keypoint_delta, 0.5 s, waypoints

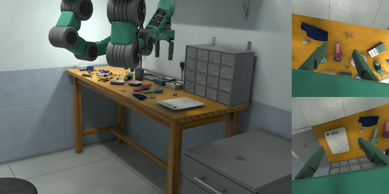R 101 241 1727, 0 100 0, -56 0 83, 104. L -92 368 2005, 0 100 1, -47 -1 88, 75. Base. Camera 1254, 1 26 97, 100 -3 0

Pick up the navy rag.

R500500500500500500500500500 L573585399521501486477501514
